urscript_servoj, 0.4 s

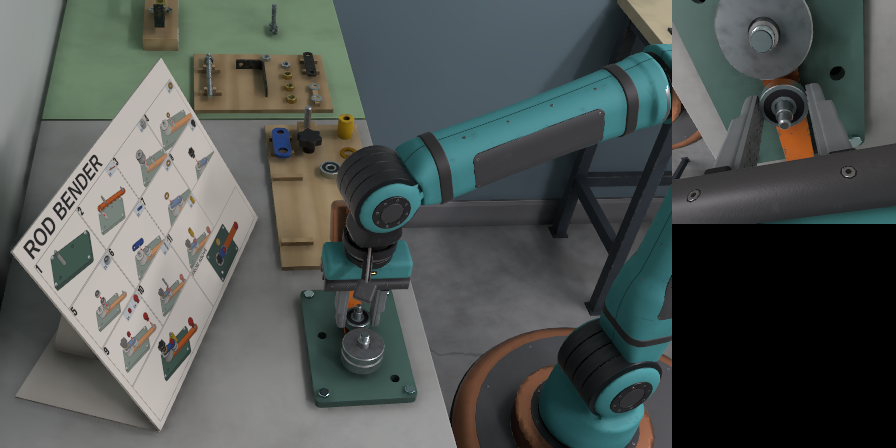R joints -26 -8 114 0 74 101, 510 220 45, 1 0 -100, 97 25 1, 36. Camera 517 1015 899, 4 -75 -66, -99 -12 9
servoj([-0.4541, -0.1471, 1.9930, 0.0006, 1.2877, 1.7673])
rq_move(172)

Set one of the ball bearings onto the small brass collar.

servoj([-0.4536, -0.1383, 2.0215, 0.0004, 1.2544, 1.7668])
rq_move(200)
